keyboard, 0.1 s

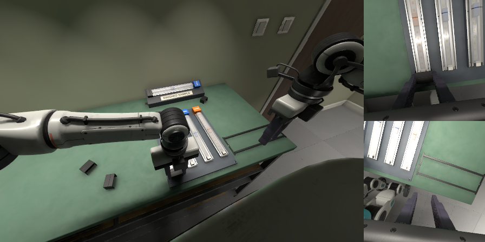R 286 345 257, 0 100 0, 87 0 49, 38. L -20 467 190, 0 100 0, 94 0 33, 43. Base. Head -24 46. Camera 498, 0 72 69, 100 0 0

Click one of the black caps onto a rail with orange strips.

L> a1 z10
